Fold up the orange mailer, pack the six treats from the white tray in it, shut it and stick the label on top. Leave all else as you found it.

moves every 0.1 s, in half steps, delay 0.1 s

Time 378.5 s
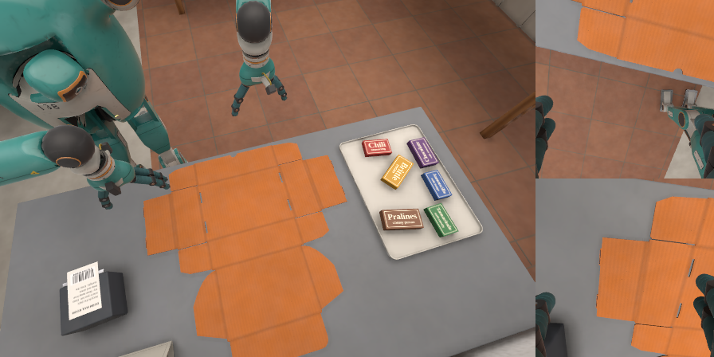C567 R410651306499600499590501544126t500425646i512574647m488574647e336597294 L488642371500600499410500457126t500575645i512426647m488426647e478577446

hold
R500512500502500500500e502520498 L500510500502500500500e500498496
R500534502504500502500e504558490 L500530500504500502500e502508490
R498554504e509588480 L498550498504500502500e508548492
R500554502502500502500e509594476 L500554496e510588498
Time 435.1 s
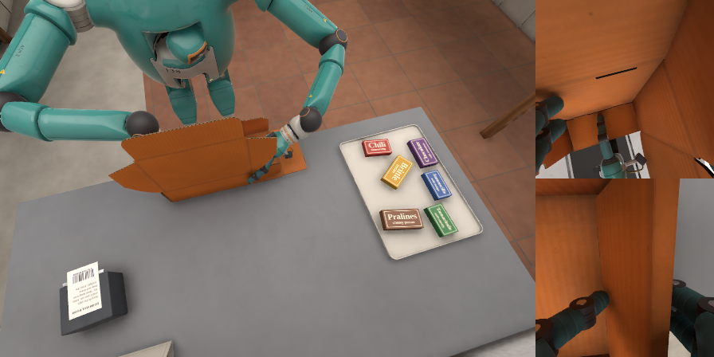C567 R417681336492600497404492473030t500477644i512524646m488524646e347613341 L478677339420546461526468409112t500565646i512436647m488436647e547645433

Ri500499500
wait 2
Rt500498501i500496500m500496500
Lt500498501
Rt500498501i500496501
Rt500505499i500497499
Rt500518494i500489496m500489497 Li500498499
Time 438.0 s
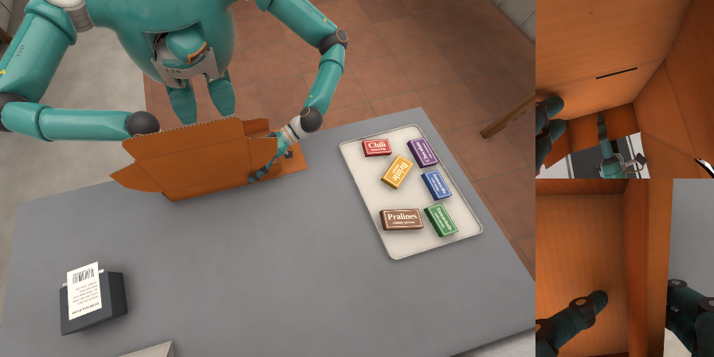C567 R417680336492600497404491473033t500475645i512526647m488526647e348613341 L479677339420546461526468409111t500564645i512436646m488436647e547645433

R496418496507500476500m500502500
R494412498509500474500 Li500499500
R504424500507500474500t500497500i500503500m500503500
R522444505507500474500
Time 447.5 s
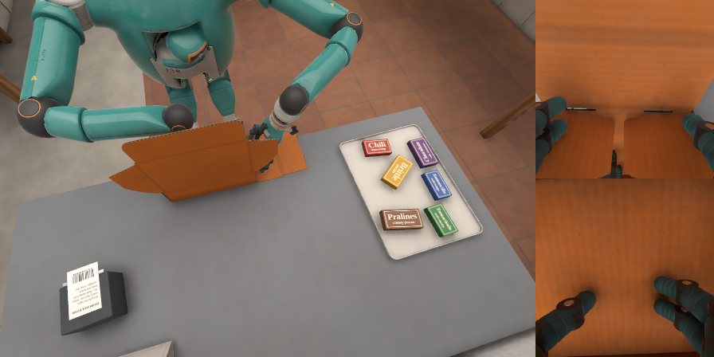C567 R441684345500600499404500474054t500464645i512535647m488535647e367617339 L488677352457589487522496402103t500561646i512441647m488441646e553625423

L533488528476528503500t500497500i500503500m500503500
L533488528476530503500t500495501i500508500m500509500
L533488528476530503500t500501499i500501499m500502500
L533490528476528503500t500495499i500503499m500505500
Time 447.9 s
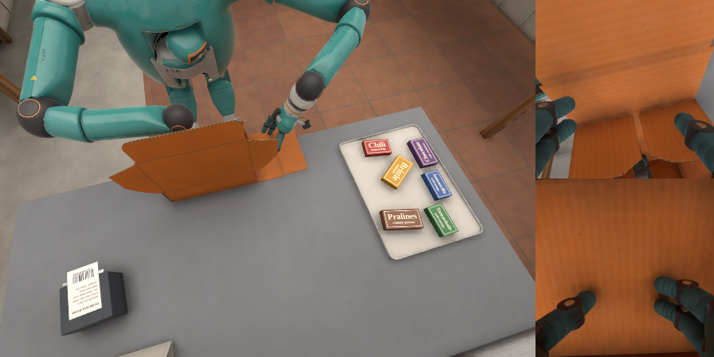C567 R441684345500600499403500474054t500464646i512535646m488535646e367617339 L496674359453586481501479402089t500554646i512448647m488448647e558619436

L533494526476528503500t500492499i500503500m500504500
Rt500497500 L535496526476530501500t500497500i500505500
L535498526476530501500t500498500i500505500m500503500
L535500526476530503500t500499500
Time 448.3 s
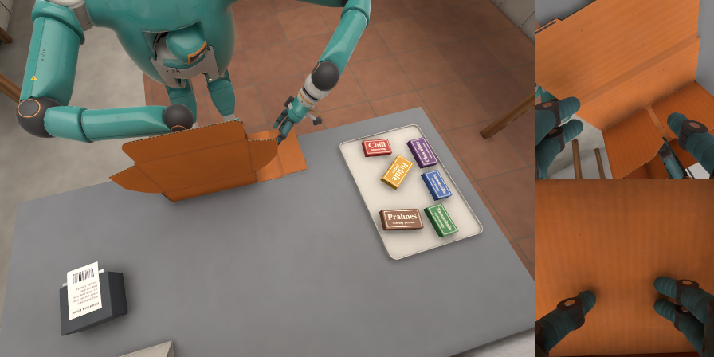C567 R441684345500600499404500474054t500464646i512535646m488535646e367617339 L503672365447581476481461410079t500549646i512452647m488453647e560614448

Rt500497501 L535504528476530503500t500497500
L535504528476528503500i500503500m500503500
L535504526476528503500t500490499i500509499m500509499
L535502526476530503500t500499500i500502500m500502500
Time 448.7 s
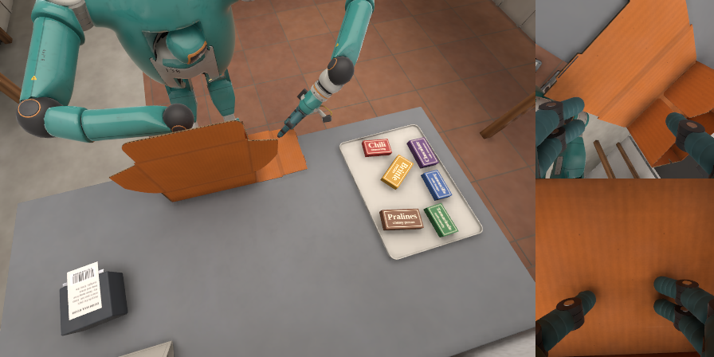C567 R441684345500600499404500474054t500464645i512535646m488535646e367617339 L510672371440576474464445425075t500547646i512455647m488455647e560610457

Ri500501501 L537500526476530503500t500491499i500508499m500507499
L535502526474530501500t500499500i500501500m500501500
L531510526474530501500t500490499i500507500m500508500
L521524521476530503500t500501500i500499500m500499500
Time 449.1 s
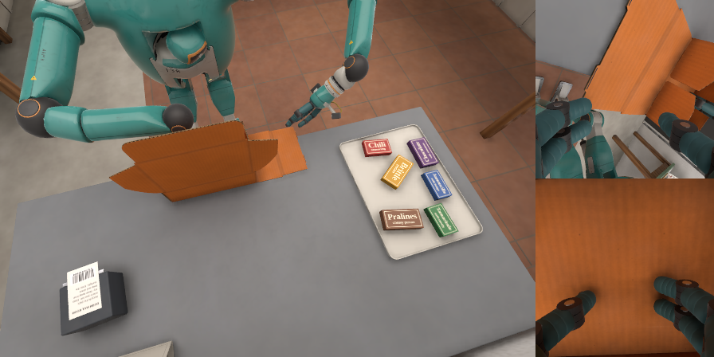C567 R441684345500600499404500474054t500464646i512535647m488535646e366617339 L518672377433570474450432446061t500540645i512462646m488462646e560611464

Rt500496500 L511538517476530503500
L511552517476528503500i500497500m500497500
L509554516478526501500t500501500
L480534503484520501500
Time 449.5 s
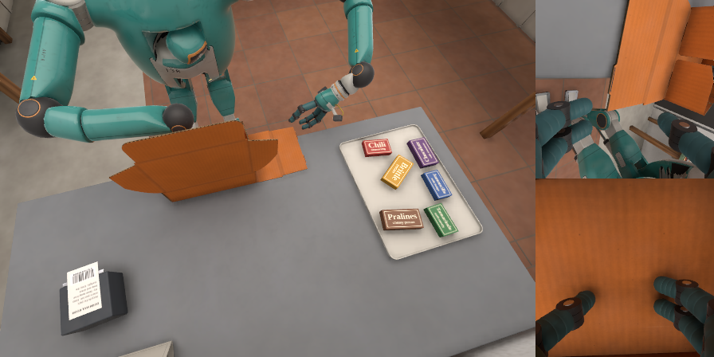C567 R441684345500600499404500474055t500463645i512535647m488535647e367617339 L521680382426564477442423472061t500540645i512462646m488462646e558621467

L447510485492512500500
Rt500498501 L433498479
L439494481
L463496488
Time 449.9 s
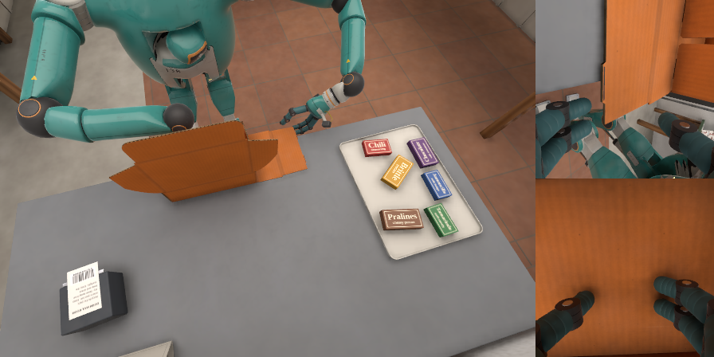C567 R441684345500600499404499474055t500463645i512535647m488535647e367617339 L512684381424562480440421484062t500540645i512461646m488461646e557628465

L488500495
Ri500501500
Rt500498500
L500496498498500502500
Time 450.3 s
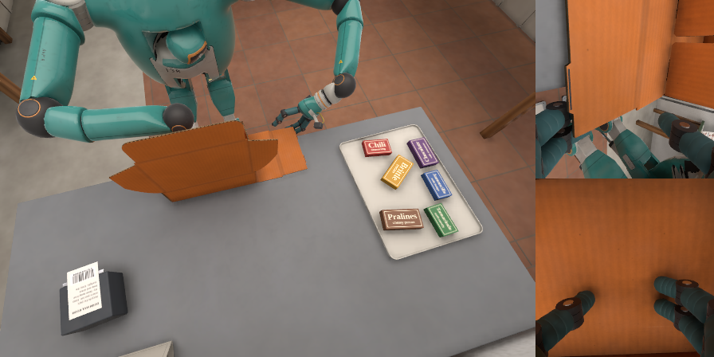C567 R441684345500600499404500474055t500463646i512535647m488535647e367617339 L508683379424562479440422484062t500540645i512461646m488461646e557628463

Rt500499500 L494468496498500506500
L488440489498500508500
Rm500502502 L483436471500500506500
L476448449500500504500
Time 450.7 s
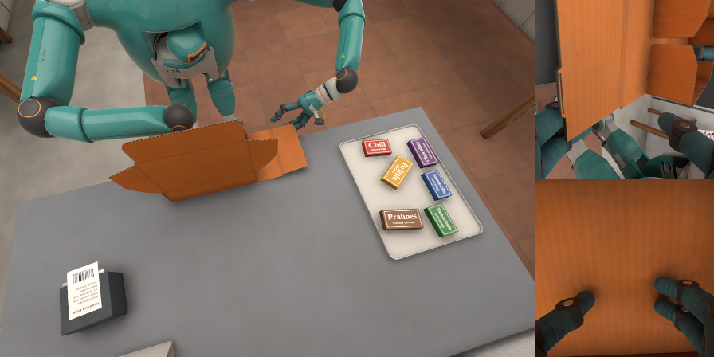C567 R441684345500600499404499474055t500463645i512535646m488535646e367617339 L506674378422559478443419485062t500540645i512460646m488461646e557626464

L471458435i500501500
L467462432i500501501
L463462436
Ri500499500 L457462442
